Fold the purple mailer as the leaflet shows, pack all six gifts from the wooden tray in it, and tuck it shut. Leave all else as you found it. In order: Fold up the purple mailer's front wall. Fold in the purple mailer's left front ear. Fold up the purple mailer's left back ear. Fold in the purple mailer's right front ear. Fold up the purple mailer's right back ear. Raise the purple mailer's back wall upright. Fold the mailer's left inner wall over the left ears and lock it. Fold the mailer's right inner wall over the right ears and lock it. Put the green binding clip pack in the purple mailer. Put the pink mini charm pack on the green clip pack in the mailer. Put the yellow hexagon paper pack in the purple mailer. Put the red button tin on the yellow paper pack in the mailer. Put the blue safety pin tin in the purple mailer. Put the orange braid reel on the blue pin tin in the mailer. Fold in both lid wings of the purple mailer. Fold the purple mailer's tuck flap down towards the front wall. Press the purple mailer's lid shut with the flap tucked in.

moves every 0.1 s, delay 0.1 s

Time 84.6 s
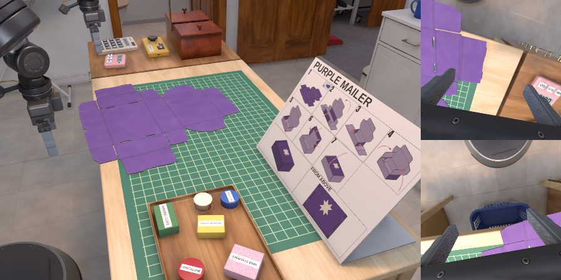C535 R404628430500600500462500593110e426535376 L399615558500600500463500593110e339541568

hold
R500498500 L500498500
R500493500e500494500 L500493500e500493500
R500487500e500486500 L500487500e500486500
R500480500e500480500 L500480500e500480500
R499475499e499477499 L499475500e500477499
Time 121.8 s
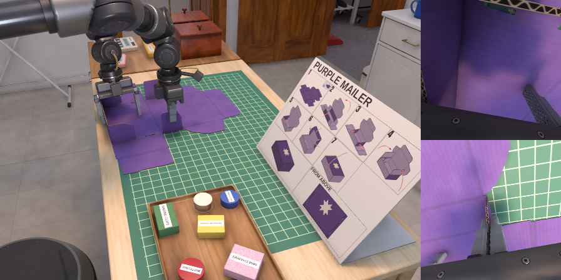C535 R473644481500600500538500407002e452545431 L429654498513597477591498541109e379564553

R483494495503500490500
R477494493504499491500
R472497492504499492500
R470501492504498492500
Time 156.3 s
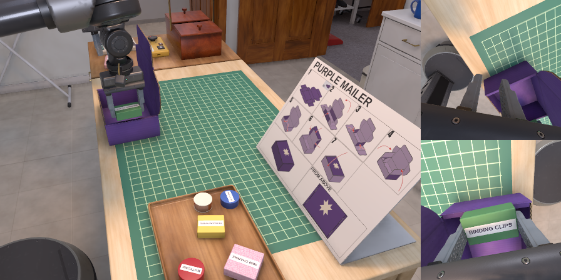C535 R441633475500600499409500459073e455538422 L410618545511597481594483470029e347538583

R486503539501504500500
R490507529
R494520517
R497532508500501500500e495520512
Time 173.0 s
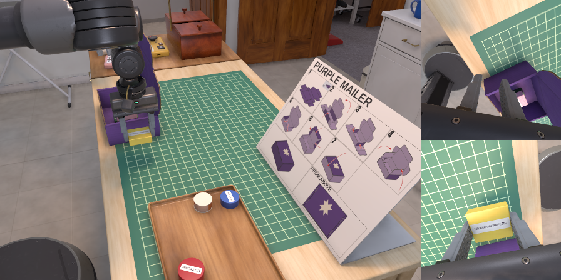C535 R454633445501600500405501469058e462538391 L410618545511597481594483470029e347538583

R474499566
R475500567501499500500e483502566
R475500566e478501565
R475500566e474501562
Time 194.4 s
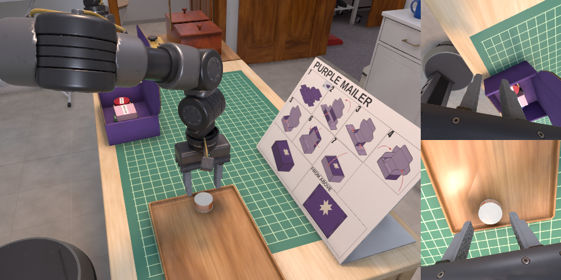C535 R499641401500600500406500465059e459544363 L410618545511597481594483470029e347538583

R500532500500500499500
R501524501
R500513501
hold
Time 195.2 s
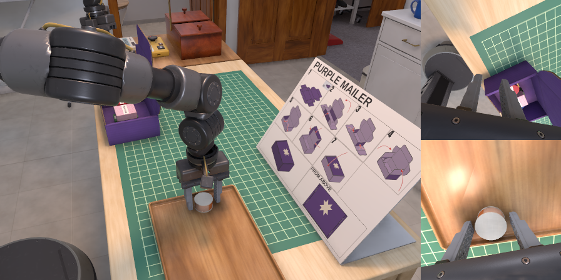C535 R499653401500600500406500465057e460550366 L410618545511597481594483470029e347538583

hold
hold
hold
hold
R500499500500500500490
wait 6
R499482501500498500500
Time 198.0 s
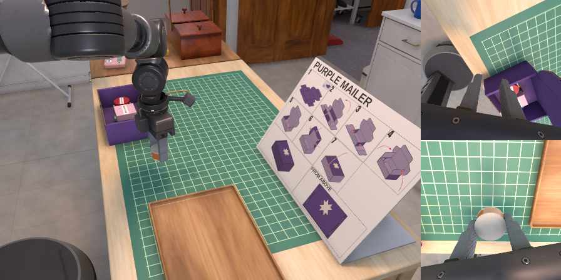C535 R469635427500600500559500419042e460537375 L410618545511597481594483470029e347538583

R476496524500458500500e501489526
R475496529500458500500e501490533
R473496535500459500500e500491538
R471497546500462501500
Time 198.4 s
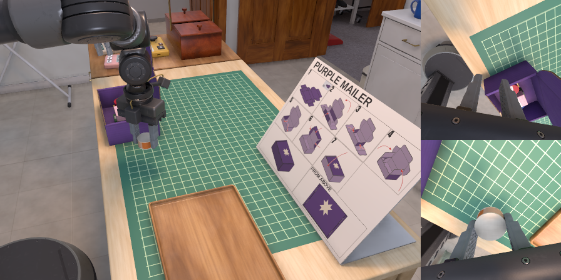C535 R459634437500600500594500466042e461533385 L410617545511597481594483470029e347538583

R471497556500465501500
R473498562500472500500
R475499561500479500500
R478500554500484500500
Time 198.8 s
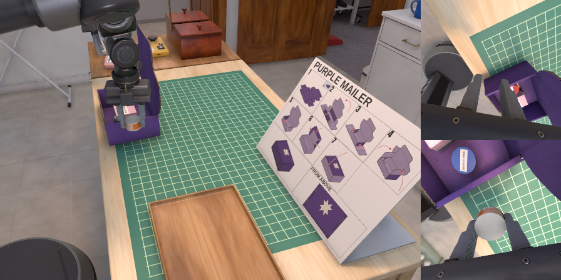C535 R448633458500600500599500514042e459532407 L410618545511597481594483470029e347538583

R482501545501487500500
R488508532501491500500e488504534
R493516521501495500500e492510524 L501499499500503500500
R497527510 L502498501501515497500
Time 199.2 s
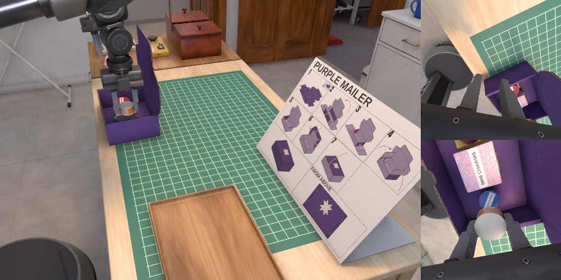C535 R440634477499600500594501533042e453533426 L410618545511597481594483470029e347538583

R499533503500499500500 L503497504502528495500
R500530500 L504496505503536493500
R500521500 L505495505503538492500
R500511500 L505495505503538492500e502489497
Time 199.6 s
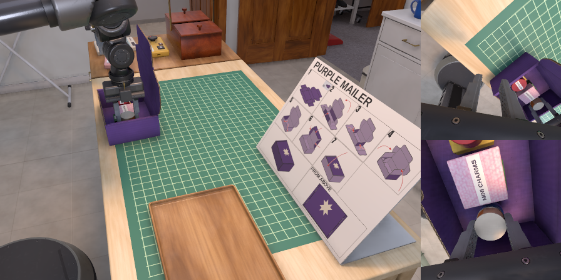C535 R439645480499600499594501535042e452541431 L411617546510597479578479441029e348536582

R499504499501500499514 L505495505503538492500
L506495504502538492500
R500497499500500500500 L507495504502538492500
R501480500 L508495504502538491500
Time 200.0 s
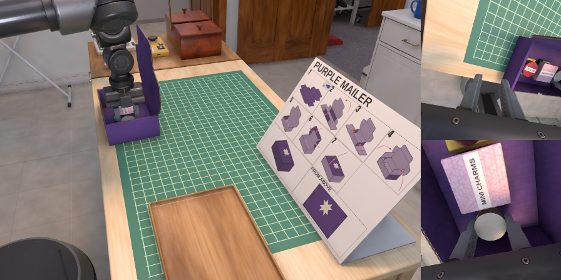C535 R439648479500600500594500535042e452544431 L413615548510597478535476409029e349533581

R501462500500500500512 L509494504502538491500
R501458497 L510495504502538491500
R502466491501500501500 L513493502502538490500
R507478478503500502493 L517494501502537490500e513488487
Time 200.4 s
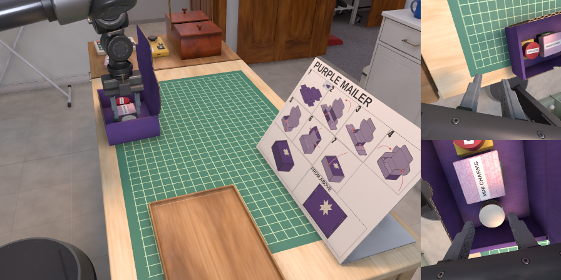C535 R440637479500600500594500535055e453535428 L417613550509596475481477405029e351529579

R513485465505500502485 L523494500502538490500
R517489454506500502500 L527493498502538490500
R519489449507500503493e513492429 L529492497502537489500
R519488453508500503500 L529492498502536489500
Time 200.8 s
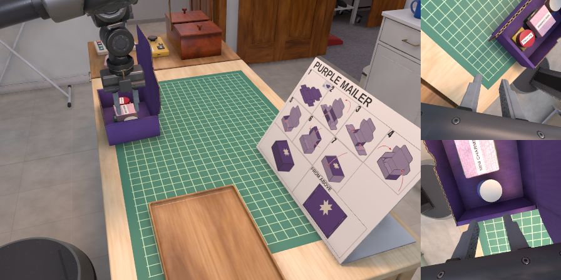C535 R444629467498600506594500535039e458530410 L425610551509596473432486428029e358525572

R520486461507500503500 L527493499501534489500
R524481475506500503500 L518496499500523493500
R530476489506500504500
R535470503507500504500
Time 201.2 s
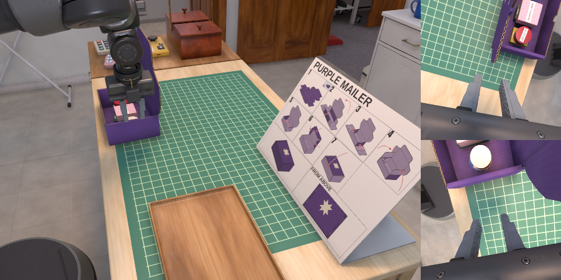C535 R453624451494598516594500535032e460528385 L436607550509595470407498464029e366523564

R537467512507500504497
R533469514506500503500
R528475512505500502500
R517486507503500501500
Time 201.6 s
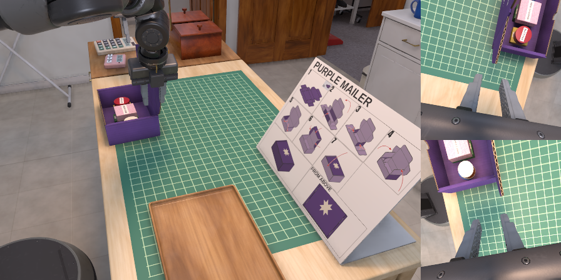C535 R467611454488596526594502535029e459525379 L436608550509595470406498465029e367523564

R507494503
hold
hold
hold
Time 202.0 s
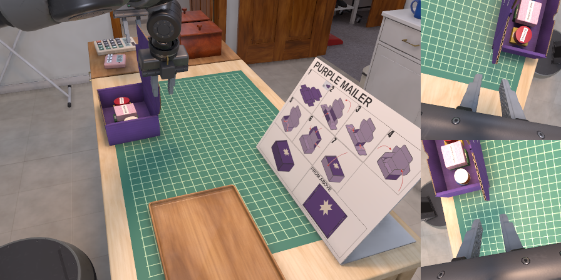C535 R471607456487595528594502535029e458524380 L436608550509595470406498465029e367523564

hold
hold
R496504510 L503503490
R492508519e502502517 L505507481
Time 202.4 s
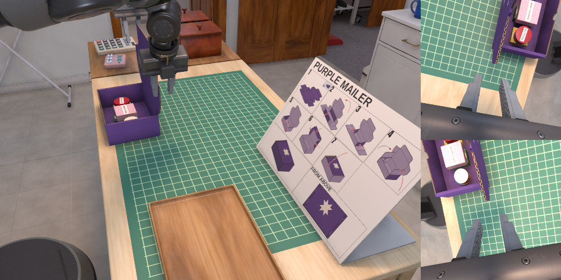C535 R471607456487595528594502535029e458524380 L436608550509595470406498465029e367523564

R490510525e502503522 L507509476501499500500
R491509523500501500500e502504520 L507508478
R492507520e502505516 L505507481
R494505515e501503512 L504505485
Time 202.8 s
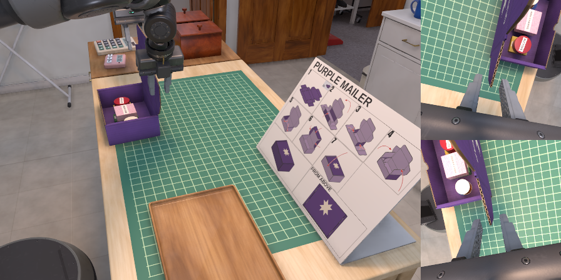C535 R467611465487595528594502535029e459525388 L439611541509595471407498464029e369525561

L502503491
R499501503
hold
R499500500500500500471 L500499500500500500471
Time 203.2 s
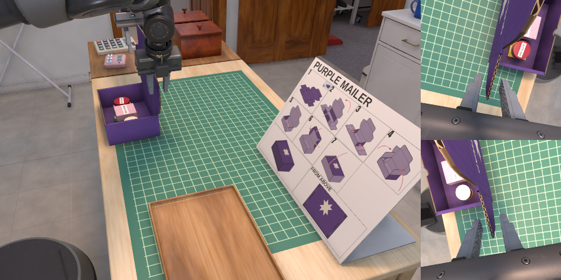C535 R466612468487595528594502535029e459526391 L440612538509595471407498464029e371526560

hold
hold
hold
hold
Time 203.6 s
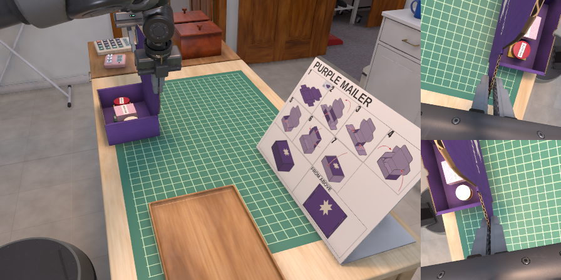C535 R466612468487595528594502534003e459526391 L440612538509595471407498464003e371526560

L499500500
R500499500500501500500 L499500500500499499500
R498499499500507500500 L497500499500493499500
R495499499500513499500 L495500498500487499500
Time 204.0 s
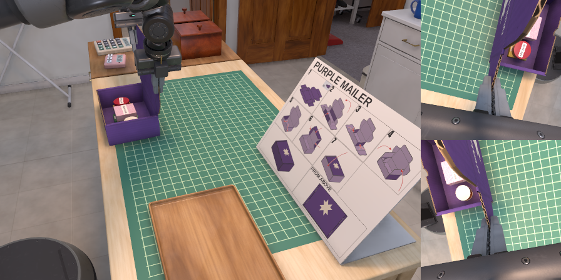C535 R466612468488595528594502533002e459526391 L439612538510595472407499463002e371526560

R492500498501516499500 L493500497500483499500
R492500498501517499500 L493500496500483499500
R492500499501517500500 L493500496500483499500
R493500500501517500500 L494500496500483499500
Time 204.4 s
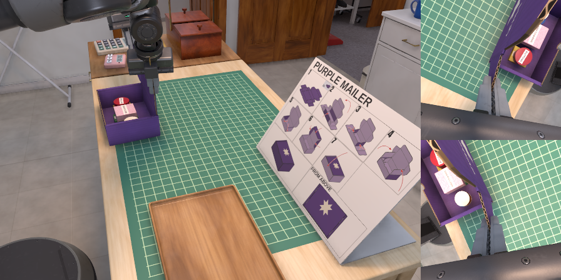C535 R463612468497595531599500512002e459527388 L437612536518595476418501443002e366527566

R493500500501518500500 L494500496500482499500
R492500500501518499500 L494500495500482499500
R492500500501517499500 L495500495500483499500
R493500501501517500500 L495501495500483499500
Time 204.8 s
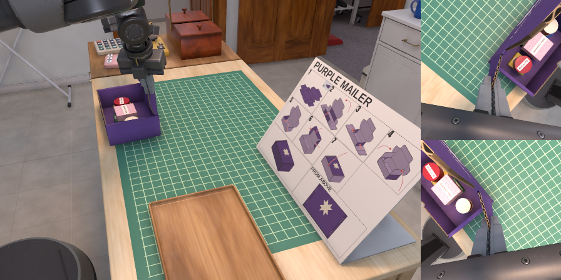C535 R461612467506595531599498487002e460527387 L435612535525595481434502425002e362528569

R493500501501517500500e499496508 L495501494500483499500
R493500502501517499500e498493512 L495500494500483499500
R493500502501517500500e498494513 L495500494500483499500
R493500502501517500500e499498513 L496501494500483499500
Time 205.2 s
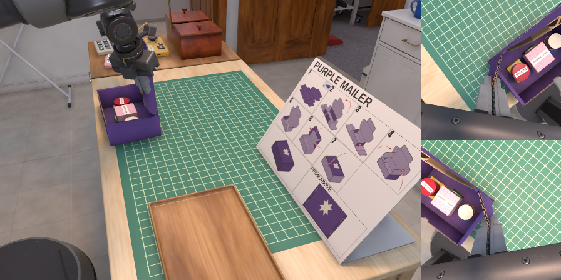C535 R458613468514594530593497464002e459525390 L433612532530594488454503411002e361528571

R493500502501517500500e498497516 L497501494500483499500
R493500503501517499500e498496518 L497501493500483499500
R494500503501517500500 L497501494500483499500
R494500504501517500500 L497501494500483498500
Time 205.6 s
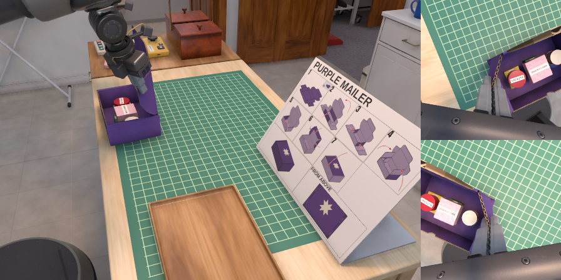C535 R455613469522594528582497443002e458524396 L432612530534594495477503403002e362529570

R494500504501518500500 L498501493500482498500
R494500503501518500500 L499501493499482498500
R494500504501517500500 L499501493499483499500
R495500504501517500500 L499501493500483499500
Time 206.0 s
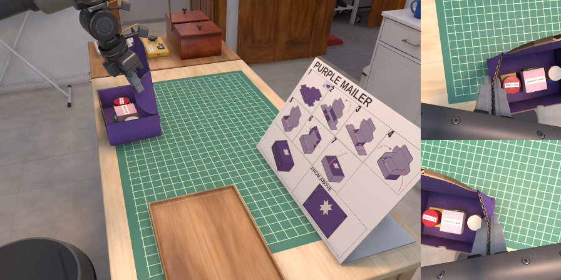C535 R453613471529593523566498425002e457523404 L431613527536593502501502400002e365529567

R495500505501517500500 L499501494500483498500
R495500505502517499500e492494523 L500501494500483498500e511496486
R495501504502517499500e489489525 L499501493500484497500e511496486
R494502504503516497500e486486528 L499502493500484496500e511498486
